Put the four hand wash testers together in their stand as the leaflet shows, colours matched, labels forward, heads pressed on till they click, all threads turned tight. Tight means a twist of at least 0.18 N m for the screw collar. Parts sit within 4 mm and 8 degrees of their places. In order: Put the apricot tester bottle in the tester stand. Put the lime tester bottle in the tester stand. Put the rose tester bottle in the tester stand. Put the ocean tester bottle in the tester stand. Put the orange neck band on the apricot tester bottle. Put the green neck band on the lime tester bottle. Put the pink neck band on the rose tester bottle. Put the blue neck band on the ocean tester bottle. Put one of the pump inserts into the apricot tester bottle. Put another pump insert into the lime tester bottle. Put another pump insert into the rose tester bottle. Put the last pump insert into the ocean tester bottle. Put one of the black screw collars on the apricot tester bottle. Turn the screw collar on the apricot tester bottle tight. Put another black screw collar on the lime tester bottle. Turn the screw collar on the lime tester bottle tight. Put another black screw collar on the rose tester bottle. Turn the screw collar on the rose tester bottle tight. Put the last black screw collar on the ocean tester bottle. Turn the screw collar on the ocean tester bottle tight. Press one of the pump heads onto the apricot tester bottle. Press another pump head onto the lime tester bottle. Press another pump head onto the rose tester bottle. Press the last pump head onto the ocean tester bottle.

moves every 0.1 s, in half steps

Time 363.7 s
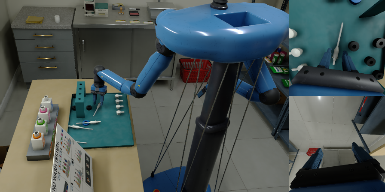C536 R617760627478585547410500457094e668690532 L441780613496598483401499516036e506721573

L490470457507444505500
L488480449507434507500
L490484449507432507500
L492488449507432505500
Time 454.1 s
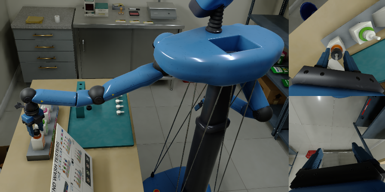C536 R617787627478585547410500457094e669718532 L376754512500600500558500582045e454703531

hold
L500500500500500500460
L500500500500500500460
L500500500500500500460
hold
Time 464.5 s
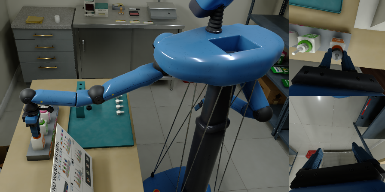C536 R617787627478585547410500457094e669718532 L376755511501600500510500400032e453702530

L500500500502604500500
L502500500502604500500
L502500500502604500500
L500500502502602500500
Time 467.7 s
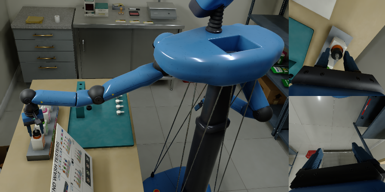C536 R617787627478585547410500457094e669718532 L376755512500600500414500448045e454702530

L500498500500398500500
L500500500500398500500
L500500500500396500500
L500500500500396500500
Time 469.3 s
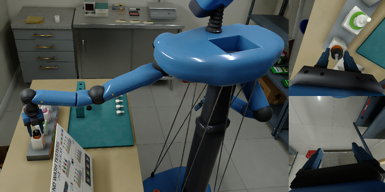C536 R617787627478585547410500457094e669718532 L376755511500600500588500547045e454702530

L500500500500404500500
L500498500500442500500
L500498500500480500500
hold
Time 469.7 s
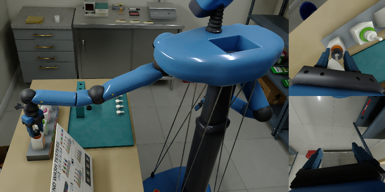C536 R617787627478585547410500457094e669718532 L376755511500600500558500582045e454702530

hold
L500500500498502500460
L500500500498500500460
L500500500500500500460
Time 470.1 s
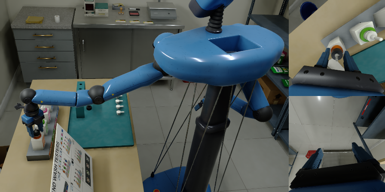C536 R617787627478585547410500457094e669718532 L376755511500600499558501582043e454702531

hold
L502500500500500500464
hold
L500500500500508500500
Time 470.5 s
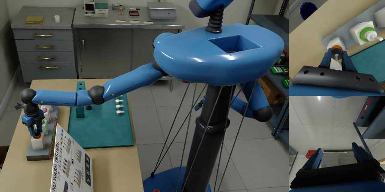C536 R617787627478585547410500457094e669718532 L376755511500600499558501581033e454703531

L500500500500542500500
L500500500500580500500
L500500500502596500500
L500500500502598500500
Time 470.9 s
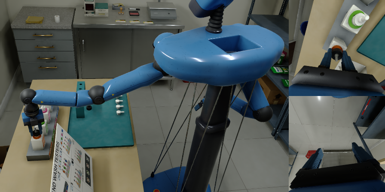C536 R617787627478585547410500457094e669718532 L376755511500600500594500534033e454703530

L500500500500598500500
L500500502500598500500
L500500500500600500500
L500500500500600500500
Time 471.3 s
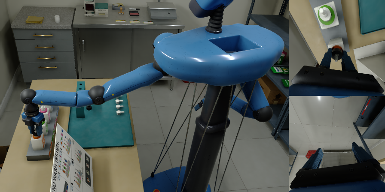C536 R617787627478585547410500457094e669718532 L376755512500600500591500459033e454703530

L502500500500598500500
L502500500500598500500
L500500500500600498500
L500500500500600498500
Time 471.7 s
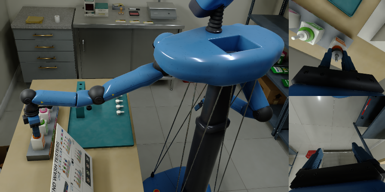C536 R617787627478585547410500457094e669718532 L376755512500600500538500407033e454703530

L500500500500600500500
L502500500500598500500
L500500500500598500500
L500500500500600498500
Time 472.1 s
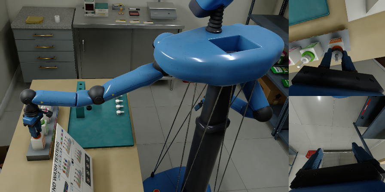C536 R617787627478585547410500457094e669718532 L376756511501600501463501407033e454702530

L500500500500600498500
L500500500500598500500
L500500500500598500500
L500500500500596500500
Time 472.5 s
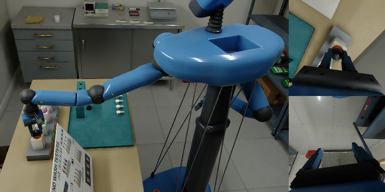C536 R617787627478585547410500457094e669718532 L376756511501600500414501450033e453702530

L500500500500582500500
L500500500500566500500
L500500500500560500500
L500500500500556500500
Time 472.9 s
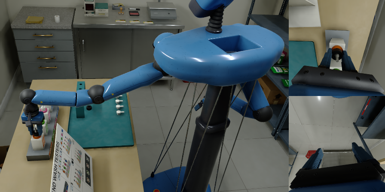C536 R617787627478585547410500457094e669718532 L376756511501600499400501507033e453702530

L500500500500536500500
L500500502502514500500
hold
hold
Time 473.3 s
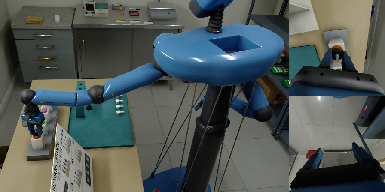C536 R617787627478585547410500457094e669718532 L376756511501600500402501518033e453702530

L500500500500520500500
L500500500500536500500
L502500500500526500500
L500500500500510500500
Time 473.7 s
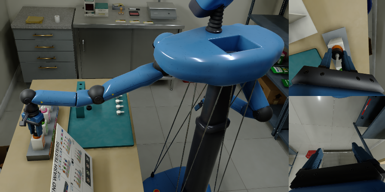C536 R617787627478585547410500457094e669718532 L376756511501600500406501534033e454702530

hold
hold
L500500500500520500500
L500500500500536500500
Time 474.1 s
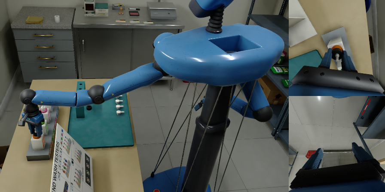C536 R617787627478585547410500457094e669718532 L376756511501600500408501540033e453702530

L500500500500524500500
hold
L500500500500504500500
hold
L500500500500504500514
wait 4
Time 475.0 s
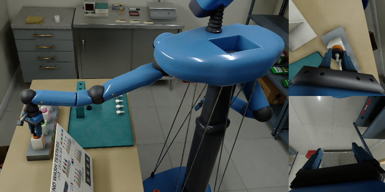C536 R617787627478585547410500457094e669718532 L376756511501600500413501549032e454702530

hold
hold
hold
hold
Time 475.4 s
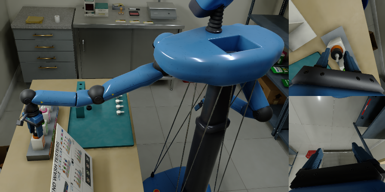C536 R617787627478585547410500457094e669718532 L376756511501600500413501550046e454702530

hold
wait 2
L502466498500500500508
L501436504
L501434536502502502500
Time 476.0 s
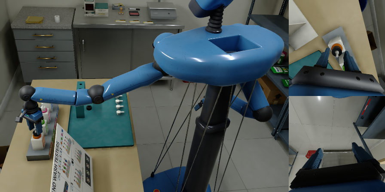C536 R617787627478585547410500457094e669718532 L376749512500600500413501550046e453701530

L502450575503504504500
L507472602500506508500
L515490613496508513500
L525506611493510518500
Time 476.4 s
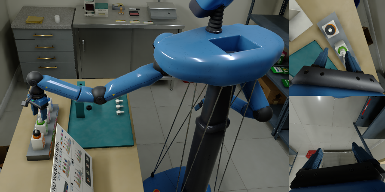C536 R617787627478585547410500457094e669718532 L377742529495600500416496553054e456711541

L534512606490512522500
L547516599486516523500
L556516595486518521500
L564514592489520516500
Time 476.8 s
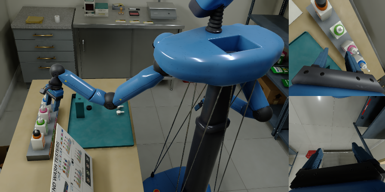C536 R617787627478585547410500457094e668718532 L388744554476597492425486564054e470729555

L568514589490522514500
L571512588490524514500
L575508588494526513500
L579510585498532509500
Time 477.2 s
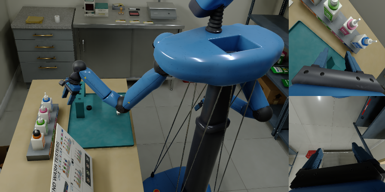C536 R617787627478585547410500457094e669718532 L402746572464593491437484576054e487741563

L581514583499536504500
L583522582500542502500
L582530580500544498500
L570544579496534491500
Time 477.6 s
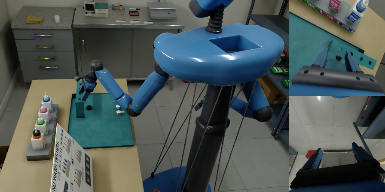C536 R617787627478585547410500457094e668718532 L423751592460591503466482592054e502749565

L553558578492520487500
L525566567484500489500
L499568551480484492500
L490564532483482495500
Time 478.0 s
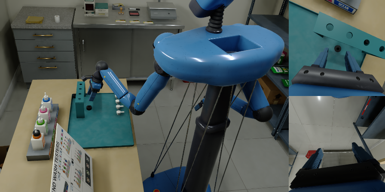C536 R617787627478585547410500457094e669718532 L429765607467594493467496594054e505749571

L491554516489488498500
L495538505
L498522498
L499512496
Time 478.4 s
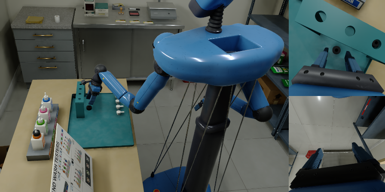C536 R617787627478585547410500457094e669718532 L428774609469594486462501592054e505748572

L500506500
hold
R500500500
L500500500
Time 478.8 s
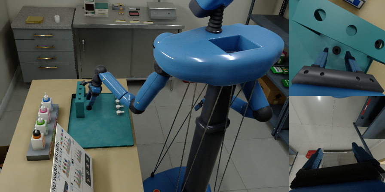C536 R617787627478585547410500457094e669718532 L427775609469594487462500593054e505749572

hold
L500502498
L498512498
L496524499
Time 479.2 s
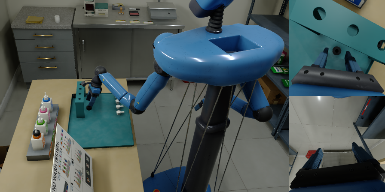C536 R617787627478585547410500457094e669718532 L427777609469594487462500593054e506749572

L494532499
L493534497
L493530497
L495524497
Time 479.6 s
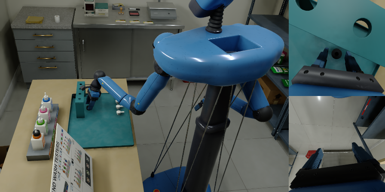C536 R617787627478585547410500457094e669718532 L426784608469594487462501593054e506749571

L498516498
L498508500
L500504500
hold
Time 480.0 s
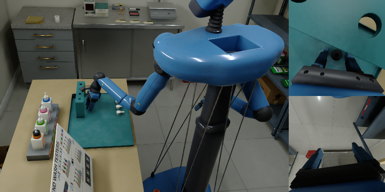C536 R617787627478585547410500457094e669718532 L425786608469594487462500593054e507749570

hold
L500498500
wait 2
L500500500500500500460
L500500500500500500460
L500500500500500500460
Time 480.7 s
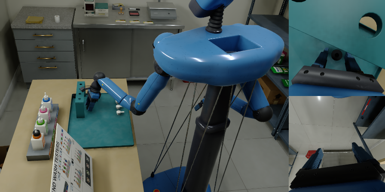C536 R617787627478585547410500457094e669718532 L425786608469594487462500593053e507749570

hold
L500498500500500500461
hold
hold
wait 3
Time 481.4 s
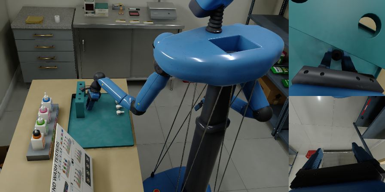C536 R617787627478585547410500457094e669718532 L425786608469594487462500593033e507749570

L500468500502500500500
L500434500506502499500
L506412499520504498500
L512402500536506495500
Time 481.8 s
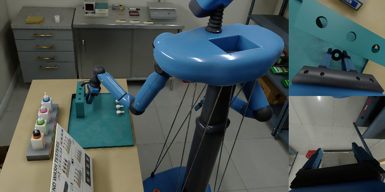C536 R617787627478585547410500457094e669718532 L426770608469595498464490593033e505749570

L514402497546504494500
L509410496548496495500
L497424496546480494500
L485438497541464490500
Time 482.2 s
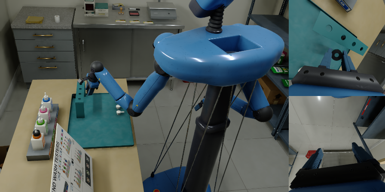C536 R617787627478585547410500457094e669718532 L427752607471591529455461580033e501748566

L475452495536452485500
L466460494533446482500
L462466491531444480500
L459470489530444478500
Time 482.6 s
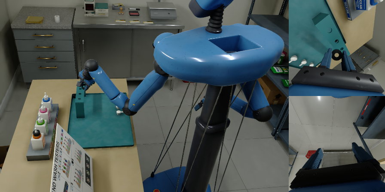C536 R617787627478585547410500457094e669718532 L419743606470587539422454543033e494746564

L457472486530442478500
L454472480529442478500
L451476477527442481500
L449478475527440481500
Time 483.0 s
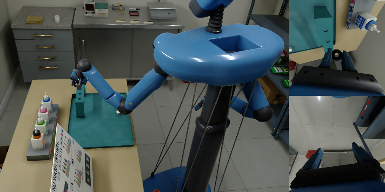C536 R617787627478585547410500457094e669718532 L410738602466584543407463500033e488742562

L445482469527440481500
L445484466527440481500
L444484462527440481500
L447488457525440481500
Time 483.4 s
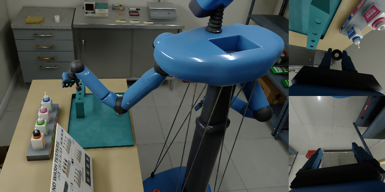C536 R617787627478585547410500457094e669718532 L398734595459580543414482452033e482739559

L449490455525440481500
L452492452525440481500
L456494449523440479500
L458496447522438478500
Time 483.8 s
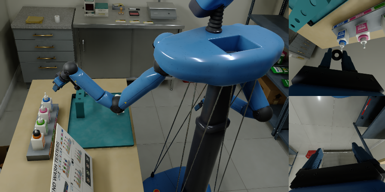C536 R617787627478585547410500457094e669718532 L386733582452580536450509414033e477736556

L461498444522438478500
L465502443520440478500
L469504443520440476500
L473504442520440474500
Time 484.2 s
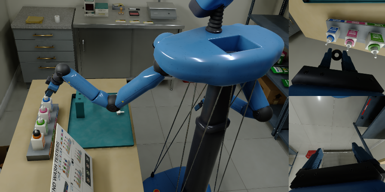C536 R617787627478585547410500457094e669718532 L379733571452583528492528404033e472731552

L477506443520440474500
L481508444517440472500
L486510446517442470500
L490510447516442468500
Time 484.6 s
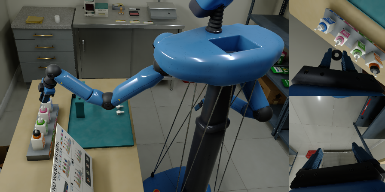C536 R617787627478585547410500457094e669718532 L374736557462591519547537420033e465724549

L493510450516442468500
L495508454518442468500
L496504458521442470500
L495502462521444470500
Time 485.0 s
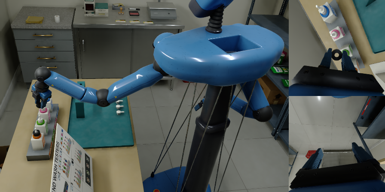C536 R617787627478585547410500457094e669718532 L373737547477595519584530455033e459716544

L496502468522446467500
L499500472522446467500
L501500475521450470500
L502502479518456474500
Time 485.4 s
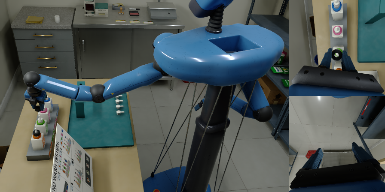C536 R617787627478585547410500457094e669718532 L372738541491595529599510496033e454705537

L503506483514464479500
L504512489511472482500
L503520493506484489500
L502520498
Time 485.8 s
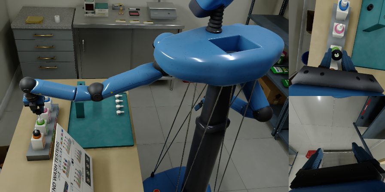C536 R617787627478585547410500457094e669718532 L373741539496594534599499513033e452701534

L500514500
L500506500
L500502500
hold
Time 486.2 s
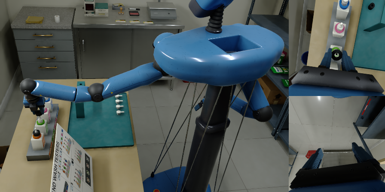C536 R617787627478585547410500457094e669718532 L373743539496594534599499513033e452701534

hold
hold
L502500500
L502504498
L502514498
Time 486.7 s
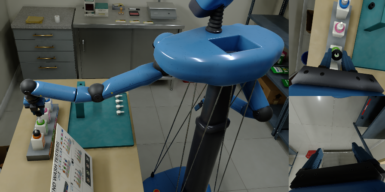C536 R617787627478585547410500457094e669718532 L373743539496594534599499513033e453702534

L502522500
L500526500
L500524500
L500520500
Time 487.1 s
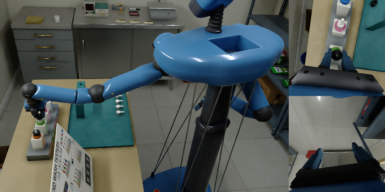C536 R617787627478585547410500457094e669718532 L373749539496594534599499513033e453703534

L500516500
L500512500
L502510500
L500506500
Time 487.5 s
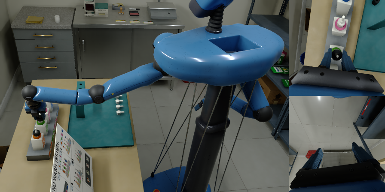C536 R617787627478585547410500457094e669718532 L373752539496594534599499513033e454704534

L500504500
hold
hold
hold
L500502500500500500515
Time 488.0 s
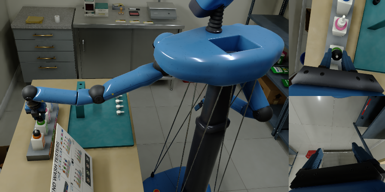C536 R617787627478585547410500457094e669718532 L373752539496594534599500513033e454704534

hold
hold
hold
hold
hold
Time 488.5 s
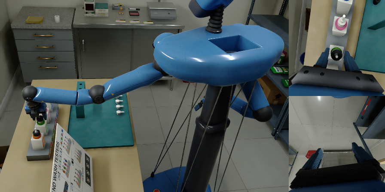C536 R617787627478585547410500457094e669718532 L373753539496594534599499513048e454704534

hold
hold
L500472500493502497500
L502452500483502497500
L502462500467502496500
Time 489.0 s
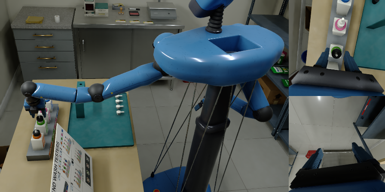C536 R617787627478585547410500457094e669718532 L373747538497596528599499512048e453703536

L502488498454502494500
L500514500462502495500
L500534500477502498500
L500536498488502500500
